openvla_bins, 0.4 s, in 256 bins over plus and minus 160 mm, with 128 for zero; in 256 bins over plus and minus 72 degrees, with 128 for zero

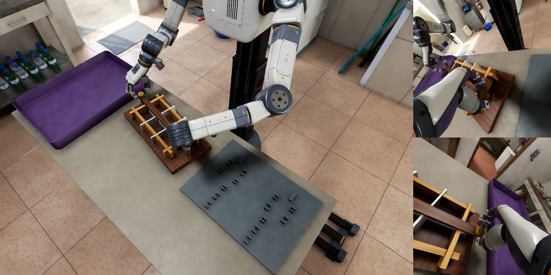R -296 -199 1141, 1 60 80, -85 43 -31, 27, tips 15 26 124, 24 68 125, 6 69 125, -10 42 56, -22 42 51. L -72 21 975, 0 59 80, 8 80 -59, 29, tips 15 -25 125, 24 -68 126, 6 -69 125, -10 -41 56, -22 -42 51. Base. Camera 905, -1 -60 -80

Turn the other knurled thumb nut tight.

128 129 128 128 82 67 85 128 127 128 128 129 128 128 128 128 129 127 133 128 126 133 128 129 128 128 83 67 80 128 128 128 128 127 127 128 128 128 129 128 130 128 129 129 128 128 128
